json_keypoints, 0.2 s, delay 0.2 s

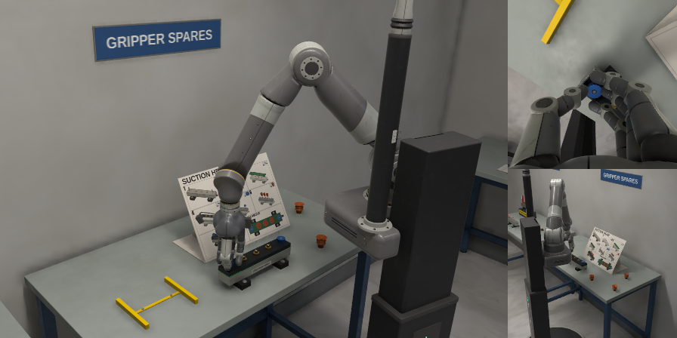R 275 418 943, -1 1 -100, 81 -59 -1, 21, tips 0 -19 175, 30 5 173, 0 25 179, -30 4 173. Base. Camera -958 1033 1799, 81 -46 -37, -48 -88 3
{"arm": {"points": [275.8, 416.7, 1062.7, 258.5, 429.8, 942.9, 291.5, 405.6, 942.5], "thumb": [0.0, -19.2, 174.9], "index": [30.3, 5.2, 172.8], "middle": [0.0, 25.1, 179.1], "ring": [-30.3, 4.0, 172.7]}, "base": [0.0, 0.0, 0.000]}

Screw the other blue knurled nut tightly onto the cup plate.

{"arm": {"points": [278.7, 414.3, 1062.9, 277.0, 427.8, 942.9, 280.6, 401.5, 942.9], "thumb": [0.0, 3.8, 164.3], "index": [30.3, 5.5, 172.9], "middle": [0.0, 0.3, 170.5], "ring": [-30.3, 4.6, 172.7]}, "base": [0.1, 0.0, -0.001]}
